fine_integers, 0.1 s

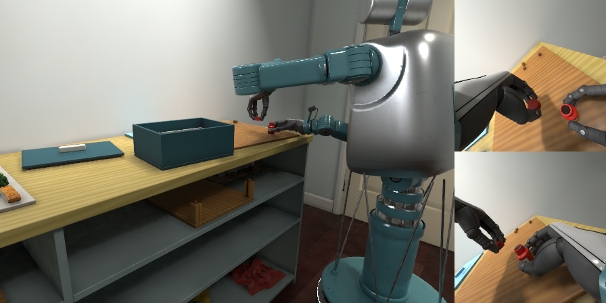R 495 158 830, 41 88 -24, 91 -42 0, 26, tips 15 26 124, 24 66 126, 6 67 125. L 527 216 882, 0 0 -100, -99 -17 0, 21, tips 15 -28 124, 24 -63 126, 6 -64 125. Base. Camera -412 1042 1068, 79 -56 -27, -57 -82 2
49454,15771,82977,-17392,-11082,-13557,2558,1511,2596,12444,2405,6635,12552,620,6674,12500,52695,21615,88218,23994,-20264,15,2070,1498,-2809,12422,2407,-6322,12578,642,-6435,12529,0,0,0

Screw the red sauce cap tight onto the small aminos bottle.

49453,15771,82876,-17396,-11085,-13542,1058,1511,2996,12444,2374,6362,12469,620,6574,12500,51956,20250,89317,25670,-18096,16,559,1498,-3408,12322,2307,-5922,12478,642,-6135,12429,0,18,0
